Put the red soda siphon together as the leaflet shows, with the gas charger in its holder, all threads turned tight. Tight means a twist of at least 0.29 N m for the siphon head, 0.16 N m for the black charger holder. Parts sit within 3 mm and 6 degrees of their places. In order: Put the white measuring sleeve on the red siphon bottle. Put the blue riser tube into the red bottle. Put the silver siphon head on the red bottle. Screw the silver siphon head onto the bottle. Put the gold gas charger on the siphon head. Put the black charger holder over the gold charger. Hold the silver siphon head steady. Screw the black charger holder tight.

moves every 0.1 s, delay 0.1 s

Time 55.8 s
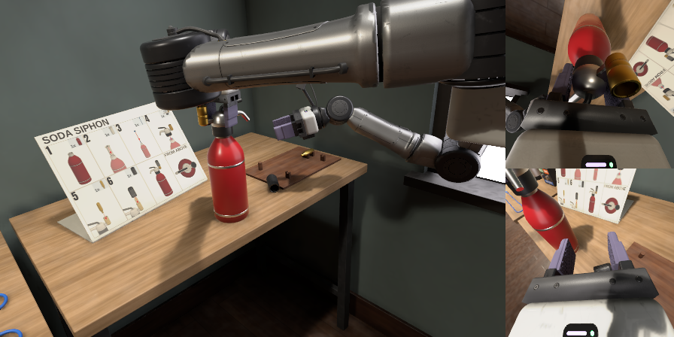C524 R512577499403523501501499600054e628594468 L478561469499600500422499562052e475515387

L502502499500551499500
L502502499499552500500e500497501
L502502499499552500500
L501503499499551500500
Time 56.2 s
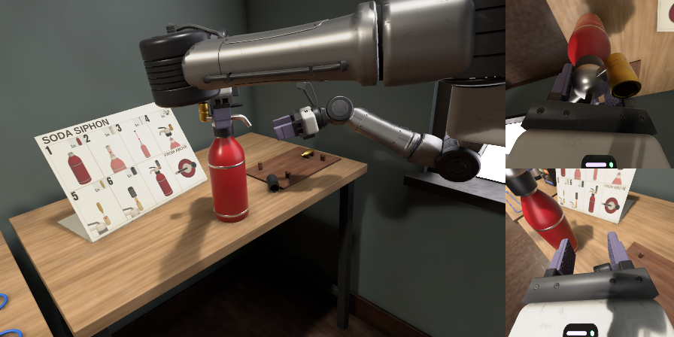C524 R512577499403524501501499600054e628594468 L478561469499600501487499599052e475514387

L501503499499551500500
L501503499499551500500e500497501
L501503498499551500500
L501503498499552500500
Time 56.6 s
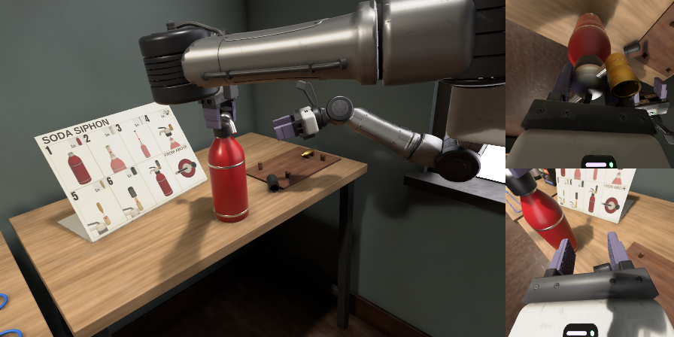C524 R512577499403524501501499600054e628594468 L478561469500600501560499580052e475513387

L501503498499550500500
L501503498499543500500
L501503498499534500518e500497501
L501503498499521500500
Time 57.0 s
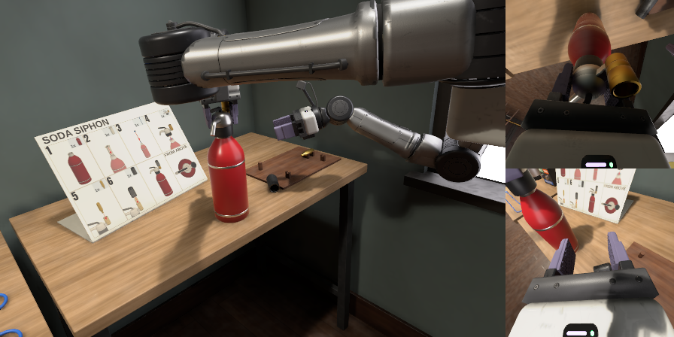C524 R512577499403524501501499600054e628594468 L478561469500600501597500523052e475513387

L500503498499510500500
hold
L500499501500501500500
hold
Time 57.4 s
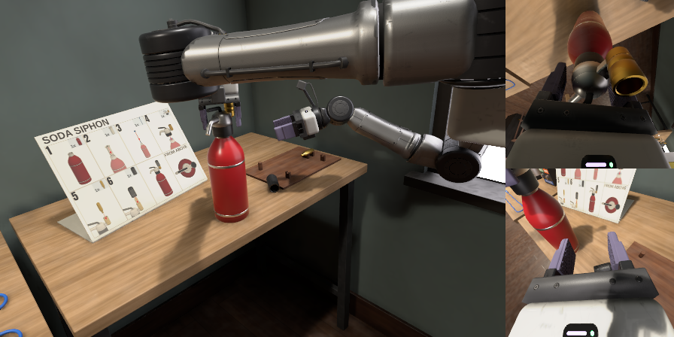C524 R512577499403524501501499600054e628594468 L478562468500600500600500508070e475512387

hold
hold
hold
hold
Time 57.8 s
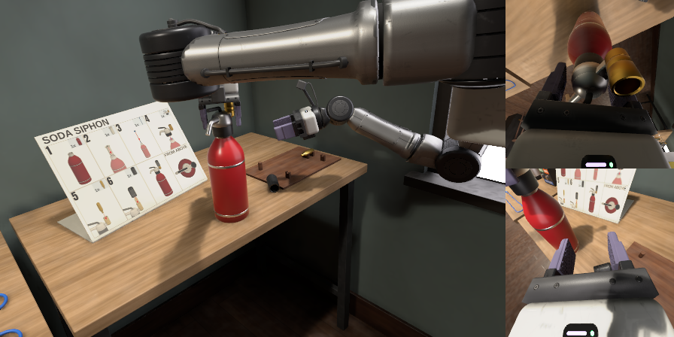C524 R512577499403524501501499600054e628594468 L478561469500600500600500508070e475512387

hold
L500493500
L500485500
L499473501500499501500
L499465502500497501500
